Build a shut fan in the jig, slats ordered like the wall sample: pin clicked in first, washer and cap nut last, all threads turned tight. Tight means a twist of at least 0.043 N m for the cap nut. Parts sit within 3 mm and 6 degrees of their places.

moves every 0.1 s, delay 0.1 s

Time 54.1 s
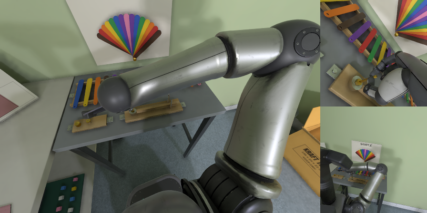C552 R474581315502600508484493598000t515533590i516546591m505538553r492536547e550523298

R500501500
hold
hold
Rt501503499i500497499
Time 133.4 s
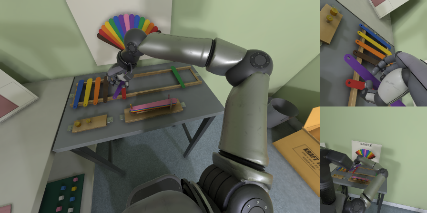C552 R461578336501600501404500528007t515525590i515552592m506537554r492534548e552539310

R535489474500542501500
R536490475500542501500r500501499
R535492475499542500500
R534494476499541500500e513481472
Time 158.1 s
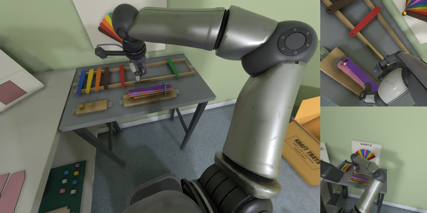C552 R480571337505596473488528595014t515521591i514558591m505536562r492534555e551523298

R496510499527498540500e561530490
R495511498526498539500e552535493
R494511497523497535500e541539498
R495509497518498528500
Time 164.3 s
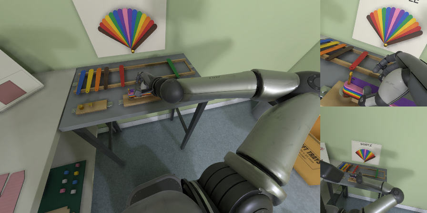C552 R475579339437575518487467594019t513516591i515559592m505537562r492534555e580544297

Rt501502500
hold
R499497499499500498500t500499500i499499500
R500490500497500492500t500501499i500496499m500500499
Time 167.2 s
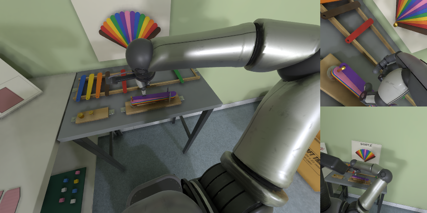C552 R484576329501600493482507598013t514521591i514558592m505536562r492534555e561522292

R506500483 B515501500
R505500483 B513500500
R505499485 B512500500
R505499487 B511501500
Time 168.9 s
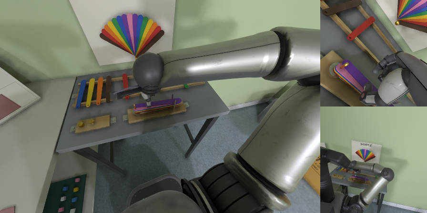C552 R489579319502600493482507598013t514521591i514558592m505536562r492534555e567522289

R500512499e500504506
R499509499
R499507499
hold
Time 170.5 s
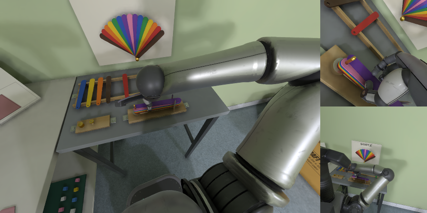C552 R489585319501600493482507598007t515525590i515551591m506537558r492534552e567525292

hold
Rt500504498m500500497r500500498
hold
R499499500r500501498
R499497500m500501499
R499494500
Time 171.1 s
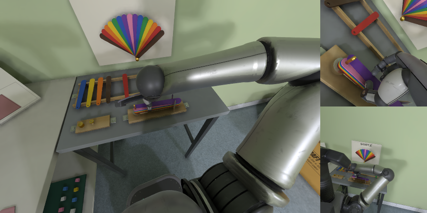C552 R489585319501600493482507598007t515525590i515551591m506537554r492534549e567525292

R499491500m500501499r500501499
R499487500
R499484499
R499482499
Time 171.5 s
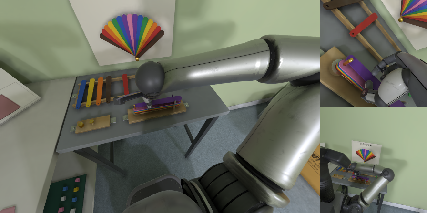C552 R489583319502600493483507598007t514525591i515551591m506538553r492535548e567524291

R499482498501500500500
R499484497503498501500e505502498
R499485496505495501500e508506500
R499488496505494501500e509508502
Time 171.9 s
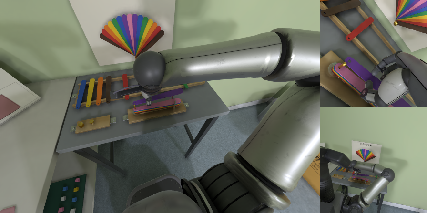C552 R489577319501600494482506598007t515525591i515551591m506538553r492536547e568523289

R499492497505494501500e507507502
R498496498e504505502
hold
R499499499
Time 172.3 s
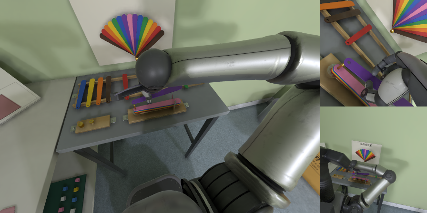C552 R489574318500600500475500597007t514525591i515551591m506538553r492536547e571526290

hold
hold
R499499500494503503500
R499500501488505506500
R499501501486506507500
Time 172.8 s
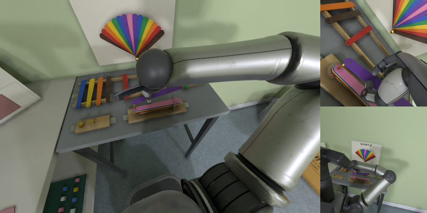C552 R489573318499600499476501597007t514525591i515551591m506538553r492536547e571526290

R499501501487505506500
R499501500492504504500
R499500500496502502500
hold
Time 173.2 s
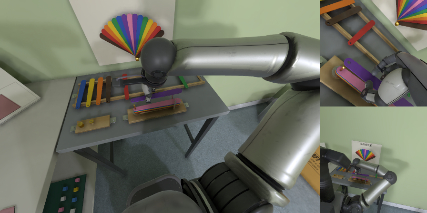C552 R488574318491598484481514597007t514525591i515551591m506538553r492536547e572528292

hold
R500505497
R500511496500501500500
R500513496
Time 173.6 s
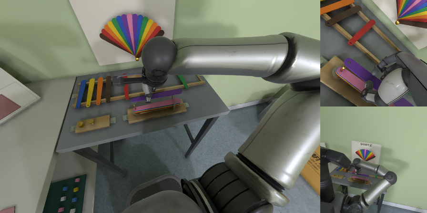C552 R488574318490598483482515597007t514525591i515551591m506538553r492536547e572529292

R500511498
R499509499t501505497i500496499r499501499
R499508499
hold
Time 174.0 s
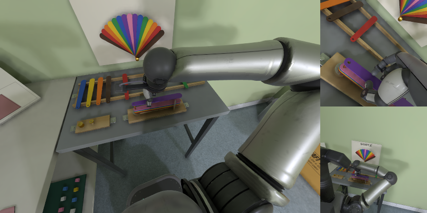C552 R489578317490598483483515597007t514525590i515551591m506538553r492536547e573529292

hold
hold
R499500500
hold
hold
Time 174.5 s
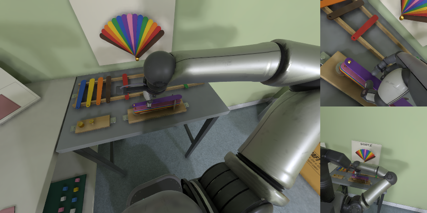C552 R489579317490598483483515597007t515525590i515552592m506538553r491537546e573530292

hold
R499508499
R499515499
R499516500
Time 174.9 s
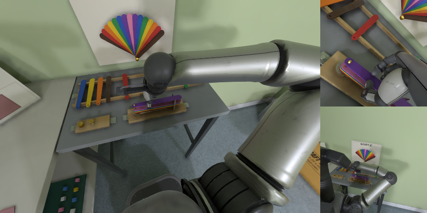C552 R488581317490598483483515597007t514525590i515552592m506538553r491537546e573530292

R499511500t501503499i501496499e501505505
Rt500501500i500499500
R500501499t500499500i500501500
Rt500498500i500503500
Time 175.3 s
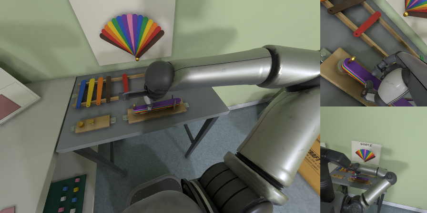C552 R488585317490598483483515597007t514525590i515551592m506538553r491537546e573531294

R499499499t499496500i499504500
R499499500t499495500i499505500
Rt500498500i499505501
Ri499504500m500499503r500499503
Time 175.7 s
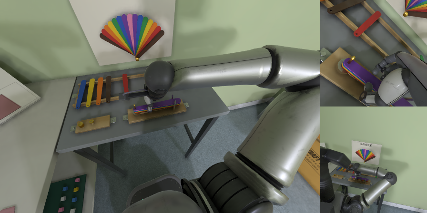C552 R489585317490598483483515597014t514520590i514556592m506538553r491537546e573531294

R498498500i500502500m500499506r501498505
R493490500501497500500m500499506r501498506
R485481502501492500500m500500505r500499505
R470477506503482501500m500500504r500499504
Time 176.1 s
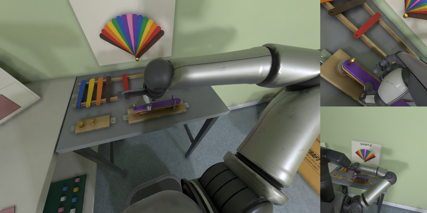C552 R487583317490598483481515597014t514521590i514559592m506537559r492534552e572531294

R455479510504472501500
R444485512505465502500
R439491513505463502500e460503525
R438497513505462502500e457510527
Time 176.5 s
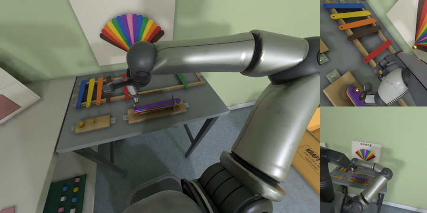C552 R470576321495599486446510584014t514521590i514559592m506537562r492534555e560528299

R438501513505462502500e455515528
R438504513505462502500e452518526
R438505513505462502500e449523525
R438507513505462502500e445528523
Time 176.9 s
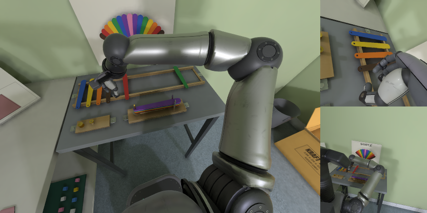C552 R452576325499599489418505556014t514521590i514559592m506537562r492534555e548532306

R439509513505462502500
R439511513505463502500
R440512513505463502500
R444513512505465502500
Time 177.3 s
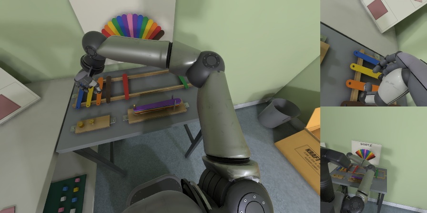C552 R431580330501600495401502515014t514521590i514559592m506537562r492534555e528542313

R450514511504469502500
R463513507503476502500
R475511505503484502500
R488507503
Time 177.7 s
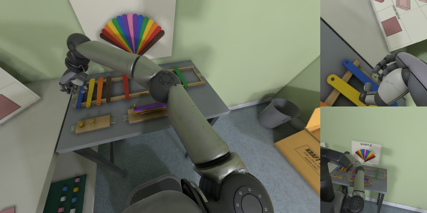C552 R415584333501600498402501480014t514521590i514559592m506537562r492534555e504553309

hold
R499500501501499500500
R500499500
hold
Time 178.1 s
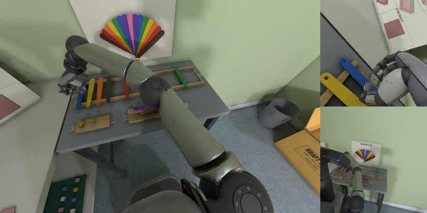C552 R412586334500600500403500475014t514521590i514559592m506537562r492534555e497555306

hold
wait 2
R501499499
hold
hold
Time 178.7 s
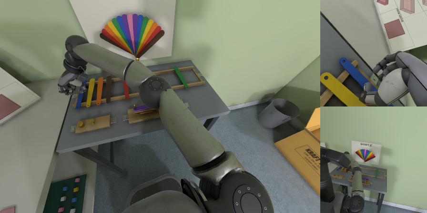C552 R413586334500600500403500475014t514521590i514559592m506537562r492534555e497555306

hold
hold
R500506498
R500513497
R500517497
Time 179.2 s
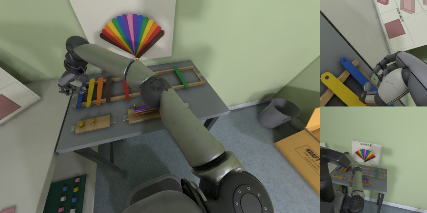C552 R413588334500600500403500475014t514521590i514559592m506537562r492534555e498556307

R500515498
R500510499
R500506499t500504500i500495500
R500503499t500505500
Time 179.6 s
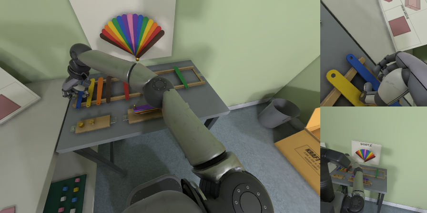C552 R413592333500600500403500475013t514522590i514558592m506537562r492534555e500557308

Ri500495500
R500501499i501494500
Ri501494500
Rt500498500i500499499
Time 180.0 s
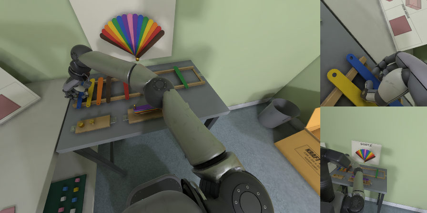C552 R413593333500600500403500475007t514525591i515552592m506537562r492534555e500557308

R500500499t500502499i500498498m500500499r500500499
Rt501503498m500500497r500500497
Rt501504498i501496498
Rt501504498i501495498m500500497
R499500499t501505498i501494498m500500497r500500498
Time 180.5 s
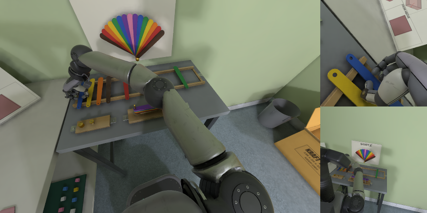C552 R413593333500600500403500475007t514525590i515552592m506537559r492534552e500557308

Rr500500498
Rt500504498m500500497r500500498
hold
Rm500500498r500500498
hold
Rm500501498r500501498
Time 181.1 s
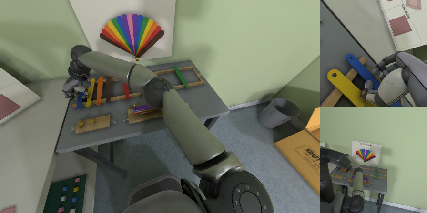C552 R412593333500600500403500475007t515524590i515552592m506537554r492534549e499557308

R502495498500501500500
R507484497500504500500e512494506
R518474496500511500500e531483512
R533468493500519500500r500501499
R546469490500526500500
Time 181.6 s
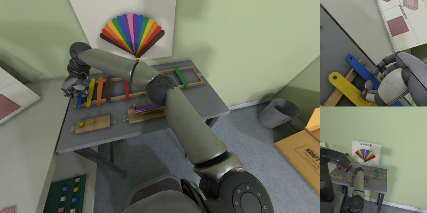C552 R415589333500600500402500480008t515525590i515552592m506538553r492535548e504555310

R554473487500531500500
R558478486500534500500e572460496
R560483485499535500500
R561486484499536500500
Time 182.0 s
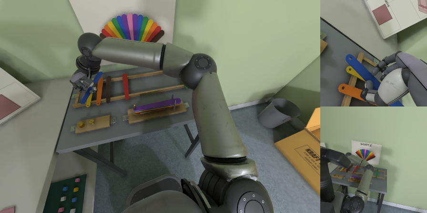C552 R432579330500600501401500514008t515525590i515552592m506538553r492535547e527541312

R562489484499536500500
R561490484499536500500e553474473
R561492485499536500500e548480472
R561493486500536500500e544485472
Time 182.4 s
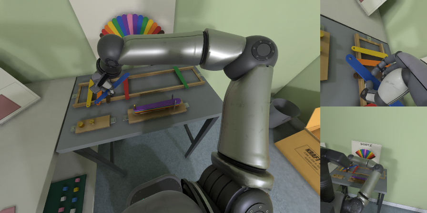C552 R456574325499600500419499558008t515525590i515552592m506538553r492536547e552529303

R561495486500537499500e541489472
R560496486500536499500
R556498487499534499500
R548499489499529499500
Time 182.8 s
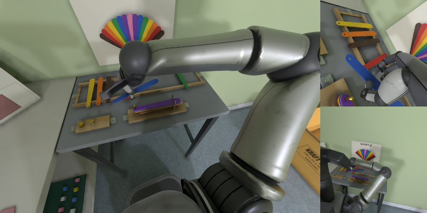C552 R477573320499600501450499587008t515525590i515552592m506538553r492536547e566526293

R536501492499522499500e519503488
R523502494500515499500e512505496
R511502497
hold
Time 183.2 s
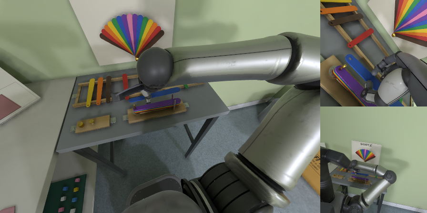C552 R488573318499600500472500596008t515525590i515552592m506538553r492536547e571527290

hold
hold
hold
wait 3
R498506500500501501500
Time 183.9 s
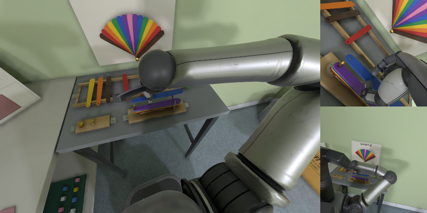C552 R490573318500600500475500597008t515525590i515552592m506538553r492536547e572527290

R498512499499501502500
R498514499499501502500
R499511499
R499509499
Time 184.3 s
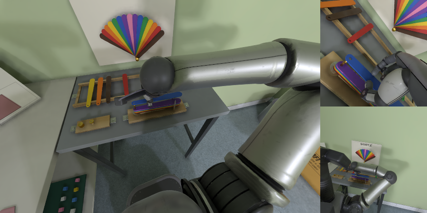C552 R489577317498600500476500597008t515525590i515552592m506538553r492536547e572528291

R499508499
hold
R499502500
hold
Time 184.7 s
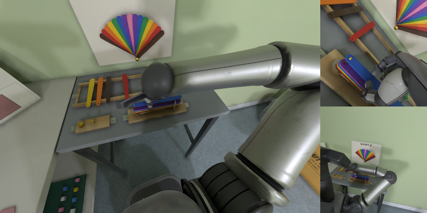C552 R489580317498600499476500597008t515525590i515552592m506538553r492536547e572528292

hold
R499507499
R499513499
R499515499
R499511500t501504499i501496498r500501500
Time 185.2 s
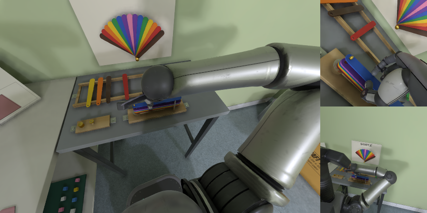C552 R489582317497600500476500597008t515525590i515552592m506538553r492536547e572529292

R499505500t500501499i500499499r500501500
R499500500t500499500i500501500r500499500
Rt500498500i500502500r500499500
Rt499496501i499504500
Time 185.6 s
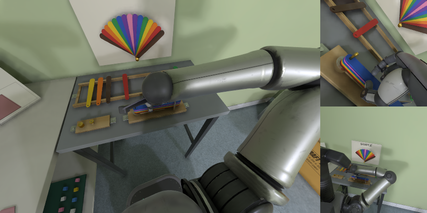C552 R489584317498600499476500597008t515524590i515552592m506538553r492536547e571529293

Rt499496500i499506500m500499503r500499503
Rt499498500m500499506r500499504
Rm500499506r500499506
R500498500m500500505r500499505
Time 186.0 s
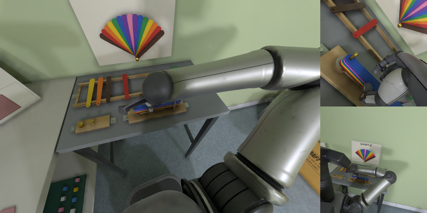C552 R489584318497600499476500597014t514520591i514558592m506537556r492534549e571529293

R504492505501495500500m500500504r500500504
R510485511501489500500
R519482522500478500500
R527484532500468499500r500500501e541546495
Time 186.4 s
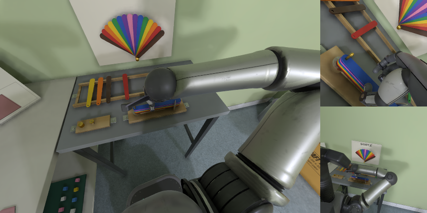C552 R491582319497600500471499596015t514520591i514559592m506536562r492534555e575531292

R533489539500461499500
R536494542501459499500
R536497542502458500500
R535500542502458500500
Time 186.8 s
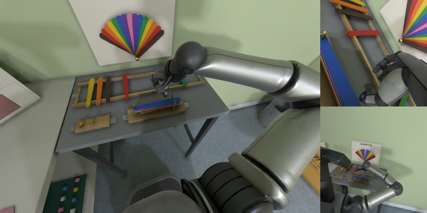C552 R501577331498600498435500576015t514520591i514559592m506536562r492534555e587546290

R535502542502458499500
R535504543502458499500
R535506542502458499500
R535508541501458500500
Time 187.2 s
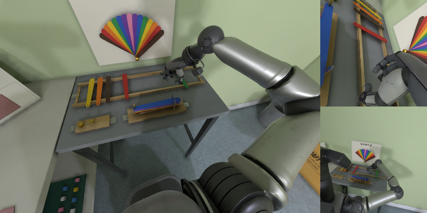C552 R513578346499600499407500537015t514520591i514559592m506536562r492534556e588552292

R533511539501461500500
R529513535501465500500
R521515526502474500500
R514514516502483499500
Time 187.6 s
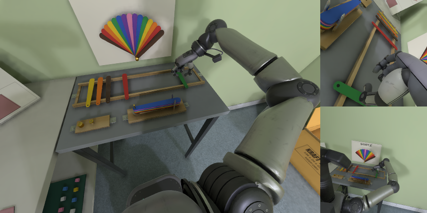C552 R525582360499600499400499491015t514520591i514559592m506536562r492534556e580551300

R507509507
R503504503501497499500
hold
hold
